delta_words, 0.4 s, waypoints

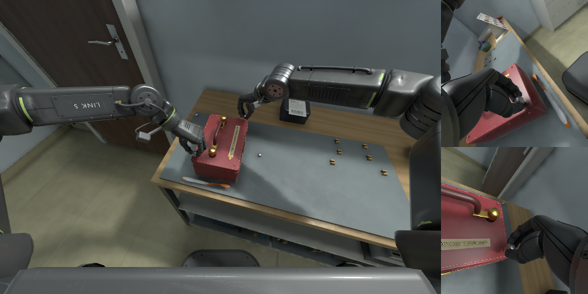R 92 401 465, 1 100 0, -60 0 80, 9, tips 13 27 105, 20 48 105, 5 49 105, -8 35 48, -18 35 43. L -80 402 293, 0 100 1, -99 0 12, 8, tips 13 -27 104, 20 -49 106, 5 -47 105, -9 -35 48, -18 -35 43. Base. Head 0 52. Camera 1307, 0 79 61, 100 0 0

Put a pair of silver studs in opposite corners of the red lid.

R right 2 down 5 near 1 tipaway 0 close 9t501509498i499495498m500496499r500500500l500500500 L down 5 close 8t501491498i499505499m500503498r500500500l501500500 B500500500
